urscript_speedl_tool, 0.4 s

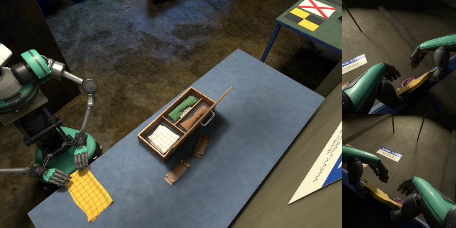R -549 1231 399, 87 40 -29, 38 -92 -12, 56, tips 15 10 124, 21 82 126, 4 82 125, -13 82 121, -28 84 109. L -492 1231 461, 29 40 -87, -13 92 38, 55, tips 15 -12 124, 21 -82 125, 4 -82 126, -12 -83 122, -27 -84 110. Base. Camera 2069, 2 82 57, 100 -2 0

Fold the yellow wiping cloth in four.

speedl(in_tool([0.002, -0.005, -0.003, 0.00, 0.00, 0.00]), a=5) # right
rq_move(135) # right
set_thumb([0.001, 0.012, 0.000]) # right
set_index([0.000, -0.014, 0.000]) # right
set_middle([0.000, -0.012, 0.000]) # right
set_ring([0.000, -0.011, -0.001]) # right
set_little([0.000, -0.008, 0.000]) # right
speedl(in_tool([-0.001, 0.004, 0.000, 0.00, 0.00, 0.00]), a=5) # left
rq_move(138) # left
set_thumb([0.000, -0.015, 0.000]) # left
set_index([0.000, 0.013, 0.000]) # left
set_middle([0.000, 0.013, 0.000]) # left
set_ring([0.000, 0.013, 0.000]) # left
set_little([0.000, 0.008, 0.000]) # left
set_base([0.000, 0.000, 0.000])
